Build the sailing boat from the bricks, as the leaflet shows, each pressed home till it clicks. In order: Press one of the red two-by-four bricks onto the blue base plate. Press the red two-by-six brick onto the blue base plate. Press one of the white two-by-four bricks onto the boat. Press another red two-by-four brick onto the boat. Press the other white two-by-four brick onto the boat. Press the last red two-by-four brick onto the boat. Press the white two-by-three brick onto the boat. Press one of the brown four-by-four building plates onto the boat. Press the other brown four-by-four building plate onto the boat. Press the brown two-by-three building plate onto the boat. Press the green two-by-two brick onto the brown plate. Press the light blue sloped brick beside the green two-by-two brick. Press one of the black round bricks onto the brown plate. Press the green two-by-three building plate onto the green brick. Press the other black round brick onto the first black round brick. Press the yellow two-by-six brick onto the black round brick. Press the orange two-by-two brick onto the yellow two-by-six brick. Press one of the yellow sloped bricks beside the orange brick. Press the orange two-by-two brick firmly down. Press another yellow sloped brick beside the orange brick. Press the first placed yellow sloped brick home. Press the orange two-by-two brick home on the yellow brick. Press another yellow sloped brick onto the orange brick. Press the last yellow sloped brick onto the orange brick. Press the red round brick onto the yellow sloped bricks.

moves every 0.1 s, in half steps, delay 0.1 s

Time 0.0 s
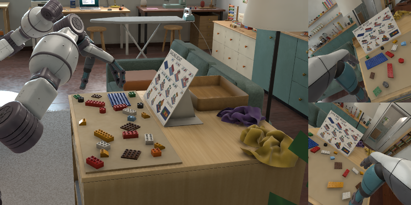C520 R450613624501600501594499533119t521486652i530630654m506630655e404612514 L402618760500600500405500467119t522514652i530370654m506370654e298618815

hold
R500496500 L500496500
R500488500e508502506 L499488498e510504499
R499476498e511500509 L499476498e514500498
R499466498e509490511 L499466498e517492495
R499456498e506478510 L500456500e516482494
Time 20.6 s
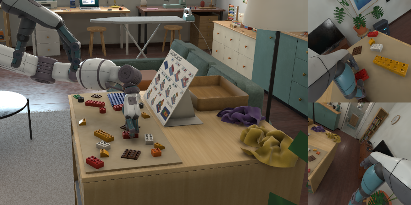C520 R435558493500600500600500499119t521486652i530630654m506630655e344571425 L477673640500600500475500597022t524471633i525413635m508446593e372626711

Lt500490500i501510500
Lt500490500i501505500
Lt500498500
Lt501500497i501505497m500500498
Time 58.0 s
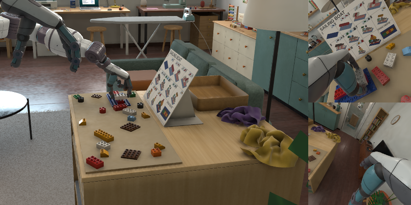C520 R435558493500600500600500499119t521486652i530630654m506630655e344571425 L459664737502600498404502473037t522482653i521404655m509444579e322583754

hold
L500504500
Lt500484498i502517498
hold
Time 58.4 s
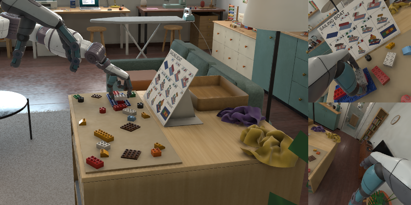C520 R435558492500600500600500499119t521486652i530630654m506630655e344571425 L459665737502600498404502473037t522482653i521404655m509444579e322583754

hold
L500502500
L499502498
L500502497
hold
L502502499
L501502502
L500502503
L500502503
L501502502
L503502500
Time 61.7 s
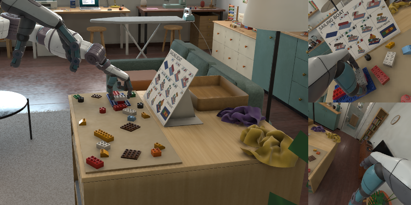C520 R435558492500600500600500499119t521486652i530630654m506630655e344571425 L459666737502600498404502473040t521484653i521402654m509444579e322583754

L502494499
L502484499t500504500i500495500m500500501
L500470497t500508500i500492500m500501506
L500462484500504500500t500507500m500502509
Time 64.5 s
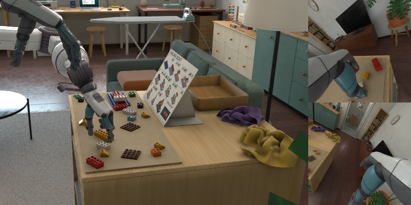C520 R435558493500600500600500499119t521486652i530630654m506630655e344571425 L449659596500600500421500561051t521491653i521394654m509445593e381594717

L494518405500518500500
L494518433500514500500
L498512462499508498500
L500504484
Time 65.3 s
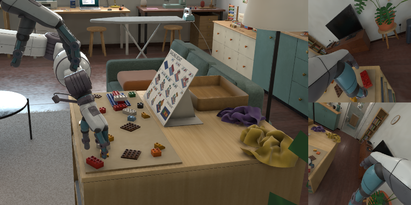C520 R435558493500600500600500499119t521486652i530630654m506630655e344571425 L448662580500600500428500569051t521491653i521394654m509445593e388597706

L500504500
L499508498
L498520494
L498530491
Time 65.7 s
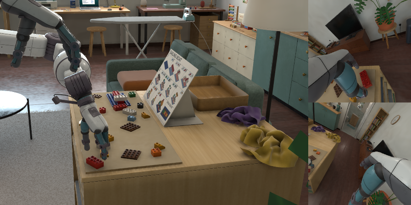C520 R435558493500600500600500499119t521486652i530630654m506630655e344571425 L448664580500600500428500569051t521491653i521394654m509445593e388598706

L499536493
L500534497e500512494
L499526498
L499516498
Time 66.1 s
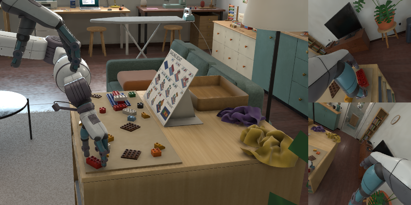C520 R435558492500600500600500499119t521486652i530630654m506630655e344571425 L448671579500600500428500569051t521491653i521394654m509445593e388601704

L500506500
L500502500
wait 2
Lt500496500i500504500
Lt500493500i500508500
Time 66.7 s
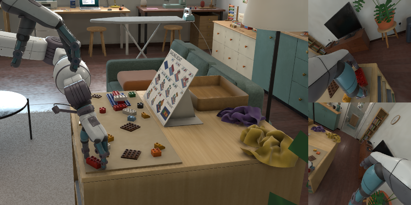C520 R435558493500600500600500499119t521486652i530630654m506630655e344571425 L448671579500600500428500569051t521491653i521394654m509445593e388602704

Lt500490500i500510500
Lt500496500i500505500
Lt500497500i500505500
Lt500496500i501506500
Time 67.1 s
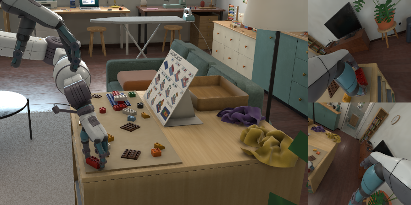C520 R435558493500600500600500499119t521486652i530630654m506630655e344571425 L448671579500600500428500569039t521484653i521403655m509445593e388602704

Lt501485498i502516498m500500497
Lt502474496i504525496m500501496
Lt502472495i504526495m500500496
Lt502472495i504527494m500500496
L500496500t502475496i503525495m500500496
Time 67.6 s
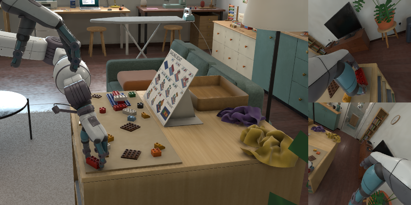C520 R435558493500600500600500499119t521486652i530630654m506630655e344571425 L448671579500600500428500569036t521482653i522404655m509446588e388602704

L498490501t502477497i503524496m500500496
L501474510500498500500t501478497i502522497m500500496
L503452524500496500500t501479497i502520497m500500496
L504434550500490500500t501481497i502519497m500500496
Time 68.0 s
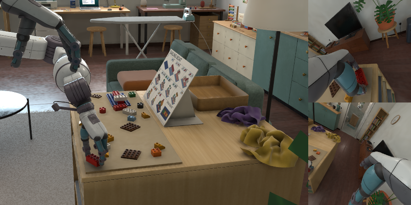C520 R435558492500600500600500499119t521486652i530630654m506630655e344571425 L448666580500600500427500568037t521482653i521404655m509446583e387600706

L503430580500486500500t501482498i502518497e466456559
L504442605500482500500t501484498i502516498m500499498e450458573
L506462622498478501500m500499498e437468579
L506484631500476503500t501485498i502515498e428480579
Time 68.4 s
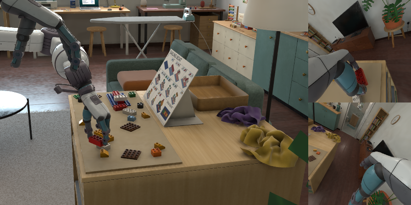C520 R435558492500600500600500499119t521486652i530630654m506630655e344571425 L449655599501600499419501559037t522482653i521404655m509445579e378592720

L506496631501476502500e424484577
L507498632501476502500e425486569
L506500631500478500500e422486563
L506500631500478500500e423486557
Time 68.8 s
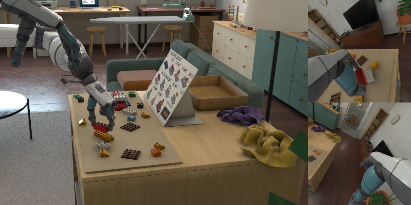C520 R435558493500600500600500499119t521486652i530630654m506630655e344571425 L450654626500600499411500545038t522483653i521404655m509445578e363589734

L507498632500476500500e424482553
L507502632501476502500e426484549
L506502631501476502500e426488543
L507498629502476499500e429484538
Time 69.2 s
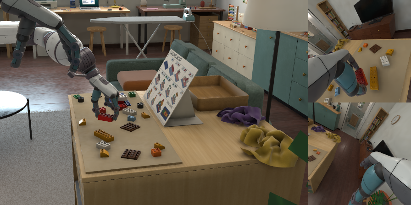C520 R435558493500600500600500499119t521486652i530630654m506630655e344571425 L452654652500600499405500530038t522483653i521404655m509445578e347586744

L504500632502476499500e430484535
L504502632500478500500e436484530
L507500632500478500500e440486526
L507500632500476500500e445486522
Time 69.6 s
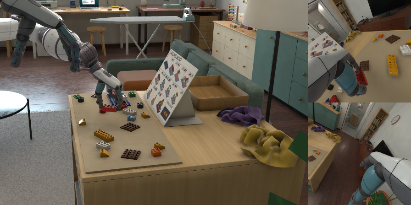C520 R435558493500600500600500499119t521486652i530630654m506630655e344571425 L453654678500600499401501515038t522483653i521404655m509445578e334583750

L506500631502476499500e448488519
L506498631502476499500e451488517
L506502631503476500500e457490514
L507500632500476500500
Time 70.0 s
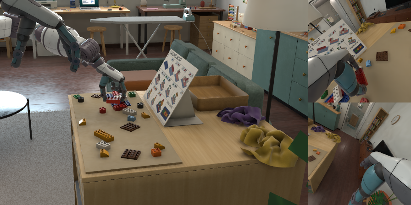C520 R435558493500600500600500499119t521486652i530630654m506630655e344571425 L454654704501600499400501498038t522483653i521404655m509445578e324581754

L507500632500476500500
L506504631502478499500
L506506628502478499500
L505510615502480499500
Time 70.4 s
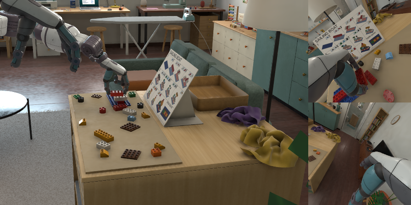C520 R435558493500600500600500499119t521486652i530630654m506630655e344571425 L456655730501600499402501482038t522483653i521404655m509445578e319580755

L504510595502482499500
L503508567502488499500
L502504538502492499500
L500502516
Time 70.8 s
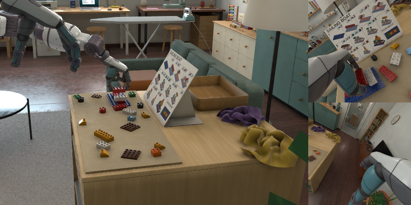C520 R435558493500600500600500499119t521486652i530630654m506630655e344571425 L457657745502600499404501473038t522483653i521404655m509445578e318580755

hold
L500500500
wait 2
L500508500
L500516500498498501500
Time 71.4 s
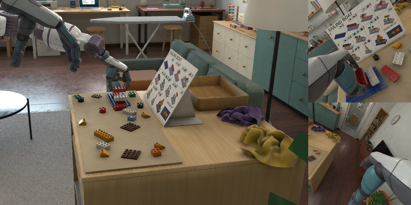C520 R435558493500600500600500499119t521486652i530630654m506630655e344571425 L457657746502600499404502473038t522483653i521404655m509445578e318580755

L500526500
L502528499
L502530499e509500498
L502524496
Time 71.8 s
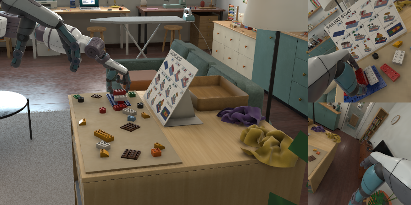C520 R435558493500600500600500499119t521486652i530630654m506630655e344571425 L457662746501600499404501472038t522483653i521404655m509445578e319581755

L502514496
L499510496
hold
hold
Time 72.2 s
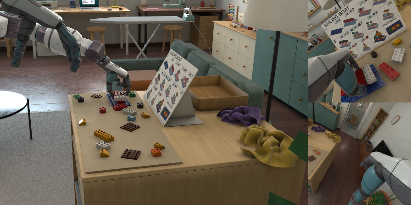C520 R435558492500600500600500499119t521486652i530630654m506630655e344571425 L457664745501600499404501472037t521482653i521404655m509445578e320581755

L500504500t502484498i502516497
hold
Lt502483498
Lt501481498i502518498
L502504499t501480498i502519498
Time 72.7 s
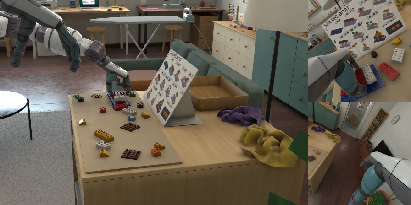C520 R435558492500600500600500499119t521486652i530630654m506630655e344571425 L457664745501600499404501472037t522482653i521404654m509445578e320581755

hold
Lt502481498
L502504499t502482498i502518497
L503502497500500503500t502483498i502517497
L505500496t502484498i502516497
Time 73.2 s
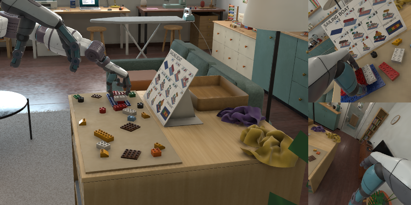C520 R434558492500600500600500499119t521486652i530630654m506630655e344571425 L457664745501600499404501472037t521482653i521404655m509445578e320582755

Li502515498
Li502516498
L499502498t501482498i502517498
L496502498
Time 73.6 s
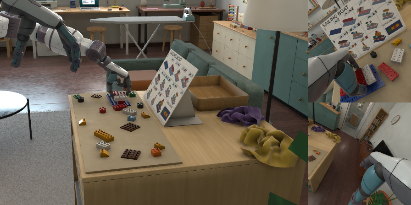C520 R435558493500600500600500499119t521486652i530630654m506630655e344571425 L457664745500600499404500472038t522483653i521404654m509445578e321582755

L493502498
hold
L501506502
L503510503
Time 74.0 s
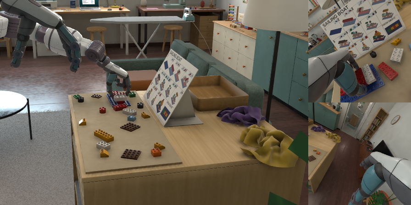C520 R435558493500600500600500499119t521486652i530630654m506630655e344571425 L457664744500600499404500472037t522482653i521404655m509445578e320582755

L501514504
L498520504t501484498i502515498
L498524504
L498522504
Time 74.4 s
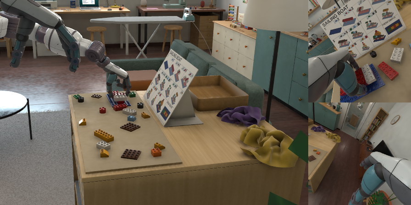C520 R434558492500600500600500499119t521486652i530630654m506630655e344571425 L457666744500600499404500472038t522483653i521405655m509445578e321582755

hold
L498516504t501481498i502517498
L500508503i502518497
L500504503t501481498
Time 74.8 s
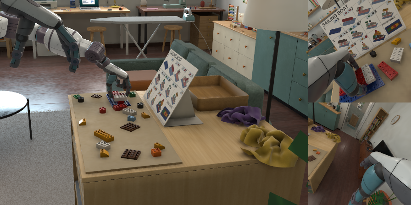C520 R434558492500600500600500499119t521486652i530630654m506630655e344571425 L457666744501600499404500472037t522483653i521405655m509445578e321582755

hold
L500504503
hold
hold
Lt501486499i502512499
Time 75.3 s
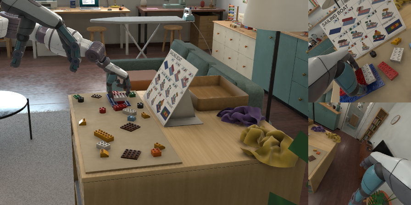C520 R435558492500600500600500499119t521486652i530630654m506630655e344571425 L457665744500600499404500472040t522485653i521404655m509445578e321582755

L501502502t500495500i500504500
Lt500501500i500499500
L500500500
L500496500i500499500
L500486500t500501500
L502470499t500503500i500497500
L503454495500504500500t500506500i500492500m500501504
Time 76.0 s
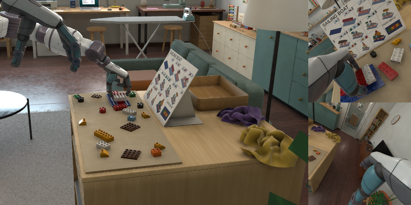C520 R435558493500600500600500499119t521486652i530630654m506630655e344571425 L457663745500600499404499472042t522486653i521402655m509445578e320581755

L508450482500514500500t499506500i500490500m500500507
L514458467500526500500t499503500i500494500m500500507
L522478443500540500500m500500508
L532492427498554501500m500500507
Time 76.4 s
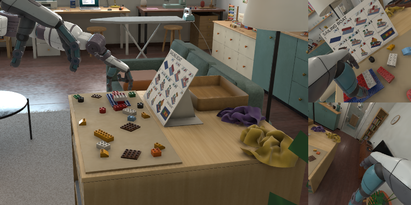C520 R434558493500600500600500499119t521486652i530630654m506630655e344571425 L459654738500600499401500488051t521491653i521393655m509445587e321581755

L537504415500562503500m500501506e551508485
L540508409500566500500m500500503e561510481
L539516408500568500500
L534526412500566500500
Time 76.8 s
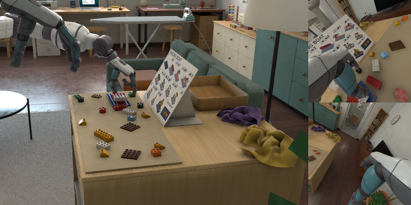C520 R435558493500600500600500499119t521486652i530630654m506630655e344571425 L467656721499600500405499532051t521491653i521393655m509446593e332583751

L529532424498556501500
L524534439498544501500
L515526463500528500500
L507514481499514498500
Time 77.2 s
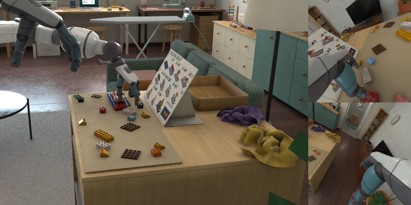C520 R435558493500600500600500499119t521486652i530630654m506630655e344571425 L471662708499600500420499560051t521491653i521393655m509445593e343588746

hold
hold
L500500500
hold
